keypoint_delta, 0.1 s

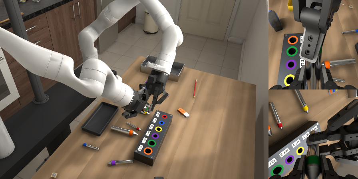R 50 587 627, 50 75 44, 56 -66 50, 24. L 76 616 669, -33 71 -62, -88 0 47, 22. Camera 767, 2 62 78, 100 -3 0

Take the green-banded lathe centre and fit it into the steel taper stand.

R500500500513484512487515489 L500500500480500511521500490
